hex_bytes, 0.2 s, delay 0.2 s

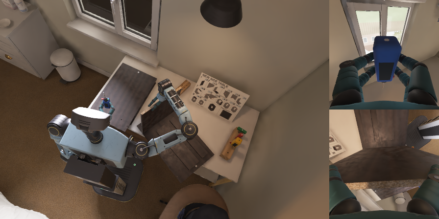R 92 1321 639, 0 100 0, -82 0 -57, 112, tips 19 -95 112, 19 95 113, -19 94 113, -19 -94 113. L -313 1497 692, 1 -26 97, -100 2 1, 34, tips 18 27 131, 19 -23 129, -19 -24 129, -19 27 132. Base. Camera 2448, 7 91 40, 100 -8 0

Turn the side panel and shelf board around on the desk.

7CB7428017FF800916000800800800800800800800800800800800800800800800800800800D3C800800800800800800800800800800800800800800800
